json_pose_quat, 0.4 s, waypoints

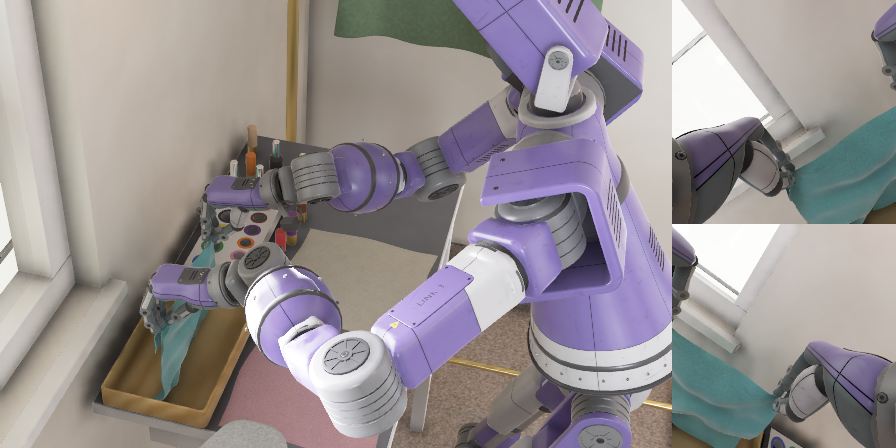R 553 9 182, 38 0 -92, 92 0 38, 0, tips 16 34 124, 21 49 125, 4 47 125, -13 47 121. L 553 212 182, 38 0 -92, -92 0 -38, 0, tips 18 -37 124, 22 -50 126, 4 -45 124, -13 -47 122. Base. Camera 63 1243 1281, 17 -76 -63, -97 -25 4
{"right": {"position": [0.553, 0.009, 0.182], "rotation": [0.137, 0.692, 0.695, 0.139], "gripper": 0.000, "thumb": [0.016, 0.034, 0.124], "index": [0.021, 0.049, 0.125], "middle": [0.004, 0.047, 0.125], "ring": [-0.013, 0.047, 0.121]}, "left": {"position": [0.553, 0.212, 0.182], "rotation": [0.140, -0.695, 0.692, -0.138], "gripper": 0.000, "thumb": [0.018, -0.037, 0.124], "index": [0.022, -0.050, 0.126], "middle": [0.004, -0.045, 0.124], "ring": [-0.013, -0.047, 0.122]}, "base": [0.000, 0.000, 0.000]}

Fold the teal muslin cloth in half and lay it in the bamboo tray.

{"right": {"position": [0.549, 0.009, 0.177], "rotation": [0.136, 0.692, 0.695, 0.138], "thumb": [0.017, 0.047, 0.120], "index": [0.020, 0.040, 0.122], "middle": [0.004, 0.042, 0.123]}, "left": {"position": [0.549, 0.211, 0.177], "rotation": [0.138, -0.696, 0.692, -0.135], "thumb": [0.017, -0.049, 0.119], "index": [0.020, -0.041, 0.122], "middle": [0.004, -0.041, 0.122]}}
